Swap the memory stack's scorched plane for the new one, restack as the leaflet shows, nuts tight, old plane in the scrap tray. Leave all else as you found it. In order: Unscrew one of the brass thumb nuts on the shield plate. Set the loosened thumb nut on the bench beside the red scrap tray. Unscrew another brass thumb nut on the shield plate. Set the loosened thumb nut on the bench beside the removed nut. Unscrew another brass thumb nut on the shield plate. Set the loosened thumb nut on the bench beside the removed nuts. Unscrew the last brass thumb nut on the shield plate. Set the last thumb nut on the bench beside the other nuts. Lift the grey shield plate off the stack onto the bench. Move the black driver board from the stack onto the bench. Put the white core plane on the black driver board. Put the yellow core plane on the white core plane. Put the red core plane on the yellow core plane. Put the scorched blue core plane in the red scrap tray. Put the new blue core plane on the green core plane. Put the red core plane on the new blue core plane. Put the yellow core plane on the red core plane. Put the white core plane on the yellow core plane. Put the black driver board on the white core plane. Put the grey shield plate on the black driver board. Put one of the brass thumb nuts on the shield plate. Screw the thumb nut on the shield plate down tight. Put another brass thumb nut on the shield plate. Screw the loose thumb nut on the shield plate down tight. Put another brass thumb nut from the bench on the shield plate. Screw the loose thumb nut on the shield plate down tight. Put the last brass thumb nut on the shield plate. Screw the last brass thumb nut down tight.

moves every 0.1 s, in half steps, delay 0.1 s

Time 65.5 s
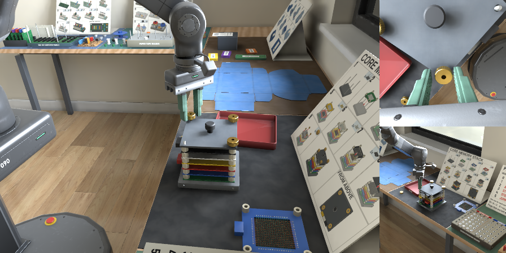C530 R494591425500600500412500452031e428469435

R498498498500616500500
R498500498500618500500
R498500500500618500500
R498498500500618500500
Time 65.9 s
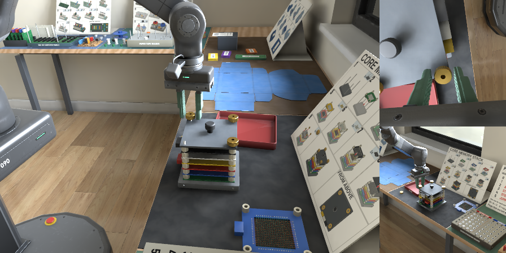C530 R494592424500600500412500548031e428469435

R498498500500618500500
R498498498500618500500
R498498498500618500500
R498498498500618500500
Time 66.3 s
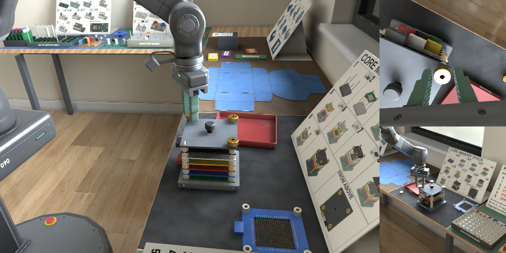C530 R494591424500600500472500596031e427469435

R498498500500616500500
R498500500500616500500
R500500500500618500500
R498498498500618500500
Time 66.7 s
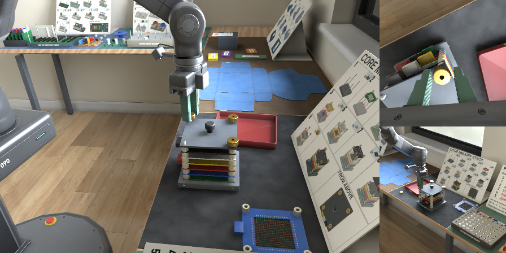C530 R494592424500600500566500576031e428469435

R498498498500618500500
R498498500500618500500
R498498500500618500500
R498498500500616500500
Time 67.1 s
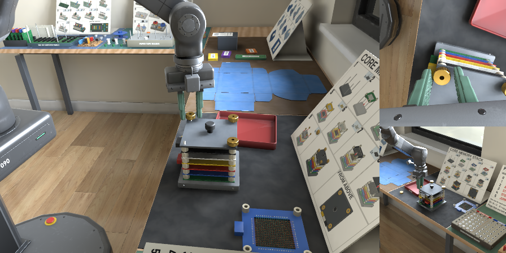C530 R494592425500600500600500496031e428469435

R498498498500616498500
R498498498500610498483
R498498500500572500500
R498500500500520500500
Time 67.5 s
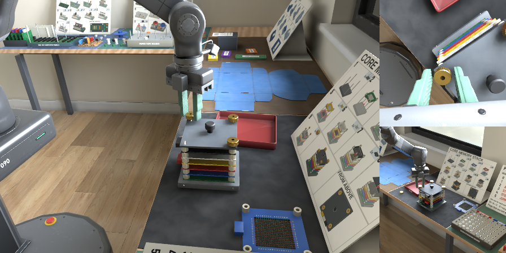C530 R494591424500600500571500430031e427469435

R498500498500456500500
R498498498500406500500
R498498498500386500500
R500500498500382500500
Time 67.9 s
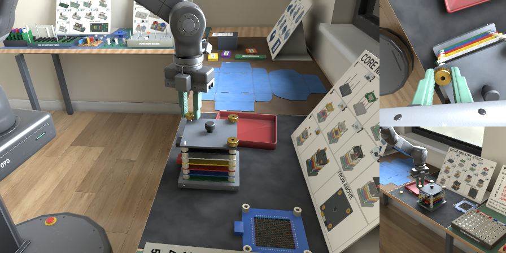C530 R494591425500600500598500478024e427469435

R500500498502380500500
R500498498502380500500
R502498498500382500500
R502498498500382498500
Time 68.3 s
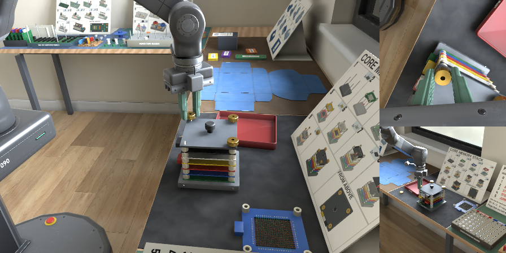C530 R494591425499600500578500563024e427469435

R502498500500382498500
R502498500500382498500
R502498500500380498500
R502498500500380498500
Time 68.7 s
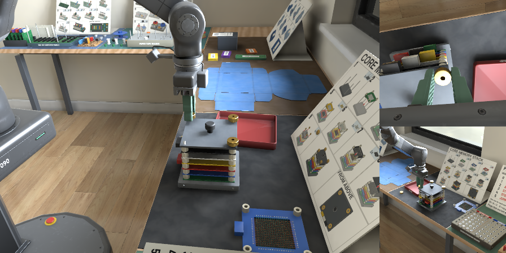C530 R493591424499600500510500599024e427469435

R502498502502382498500
R502498502502382500500
R502498502500382498500
R502498502500382498500
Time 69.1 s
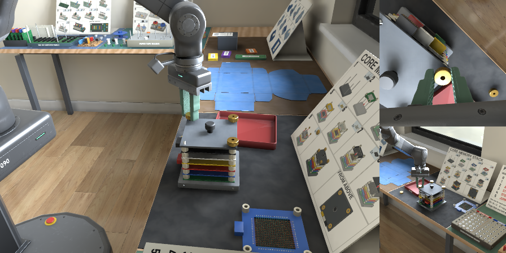C530 R494591424499600500421500562023e427469435

R500498502502382500500
R500498502502380500500
R500498502502380498500
R500498502502382498500
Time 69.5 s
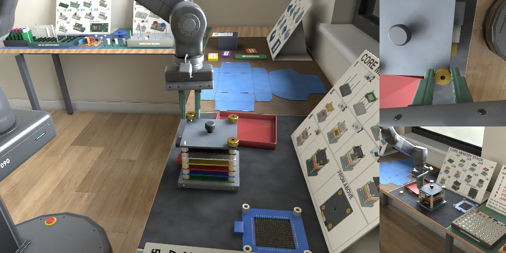C530 R494591424500600500403500476023e427469435

R500498502500382500500
R498496502500382500500
R498496502502382498500
R498496500502390500500
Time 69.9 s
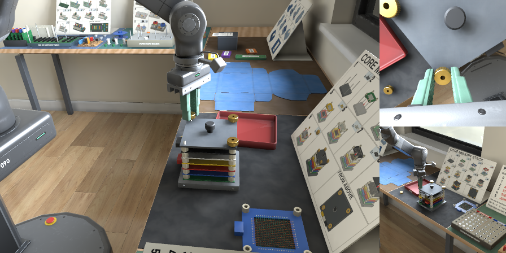C530 R494591424500600500458500409023e427469435

R498496500500432500500
R498498500500476500500
hold
R498498500
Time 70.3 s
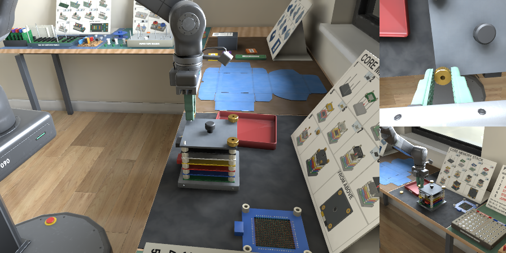C530 R494591424500600499487499401023e427469435

R498496500
R498488500
R498478500502508500500
R498466500500532500500
R500458502500558500500
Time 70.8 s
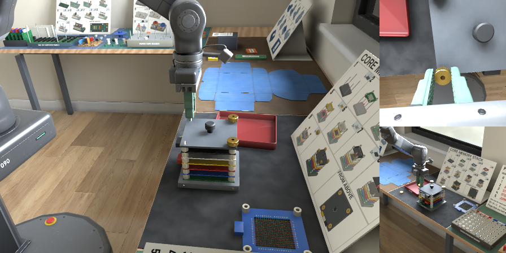C530 R494589425500600500485500401023e426468435

R499454506500584500500
R498452511500602500500
R499458516500610500500
R500470522500612500500
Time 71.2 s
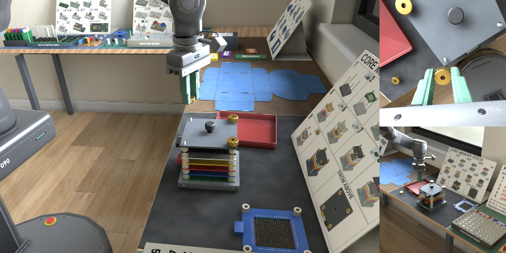C530 R494578426500600500425500434023e420463435

R501484526500612500500
R500494533500612500500
R501506538500610500500
R502518544500610500500
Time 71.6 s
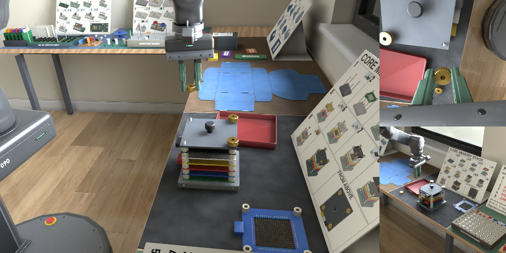C530 R495575433500600500401500513023e420463438

R501530551500612500500
R501538553500612500500
R502546555502612500500
R502550555502612500500
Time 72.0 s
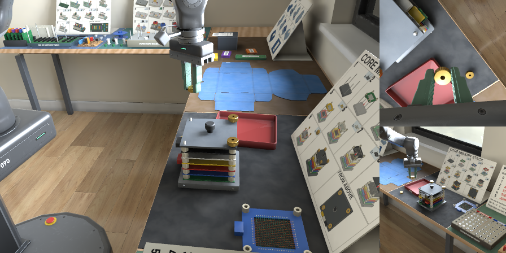C530 R496583444500600500444500583023e424467445

R501552549500612500500
R500552543500612500500
R501556538502612500500
R500558533502612500500
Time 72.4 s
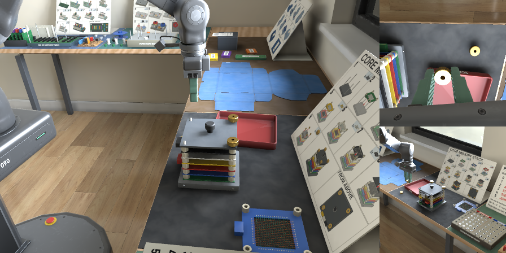C530 R497593454500600500515500599023e428472450

R501562526500612500500
R500562522500612498500
R499566516500612498500
R498564511500608500500
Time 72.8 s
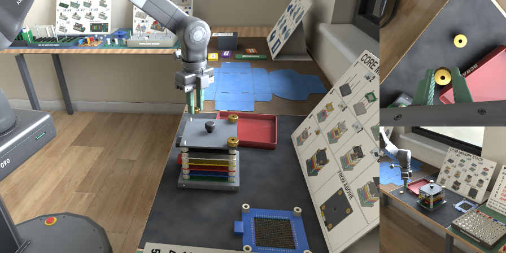C530 R497607460500600500584500554023e435480455

R499554504500588500500
R498540502500562500500
R496528501500534500500
R498518498500512498512
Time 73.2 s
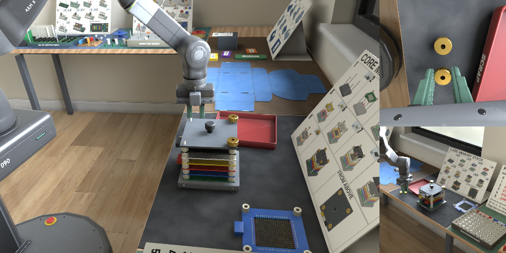C530 R497620462499600500600501492023e440488458

R498510498
hold
hold
hold
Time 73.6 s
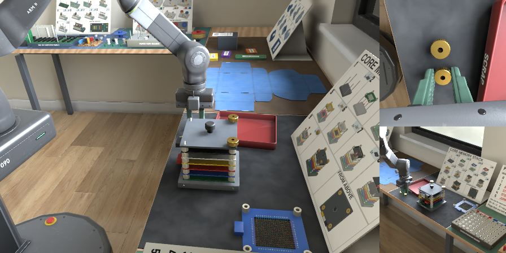C530 R497623462500600500599500486033e441490459

hold
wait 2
R498484498
R500470498500502500500
R499456496500510500500
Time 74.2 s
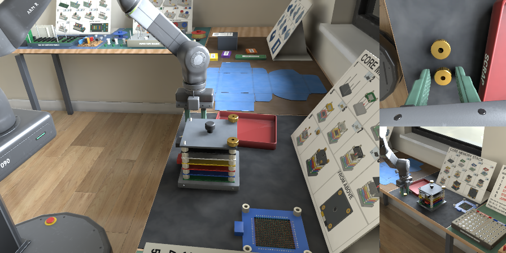C530 R497622462500600500599500486035e441489459

R501446494500522500500
R507424484502538500500
R515406471500550500500
R524406453500556500500
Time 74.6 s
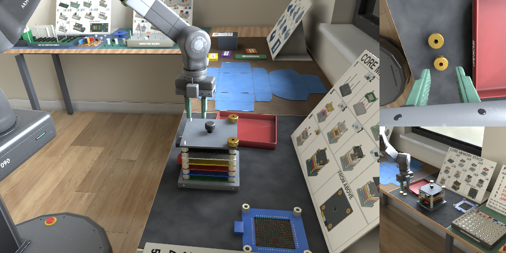C530 R499607460500600500594500465035e434479454

R535418437500558500500
R545436423500556500500
R549450414500552500500
R551458409500550500500
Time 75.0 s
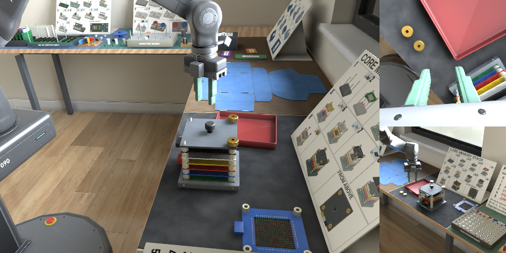C530 R507591445500600500571500429035e434476444

R551462409500548500500
R547470414500546500500
R541476425500542500500
R528494450498532500500
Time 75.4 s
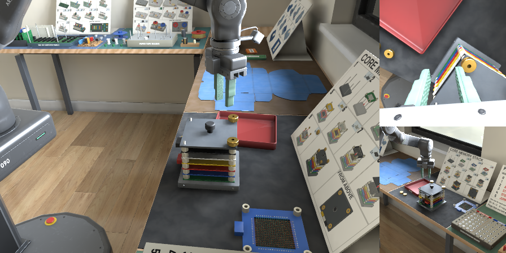C530 R518583426500600501541501409035e438479434

R512514475498522498500
R503514493500510498500
hold
R498498500500500500500
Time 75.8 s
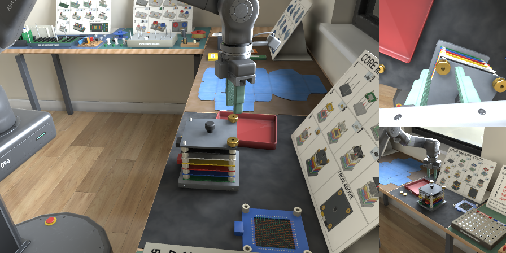C530 R521585421500600500528500404035e440482433

hold
R498502498
R498514498
R496526499
R496532499
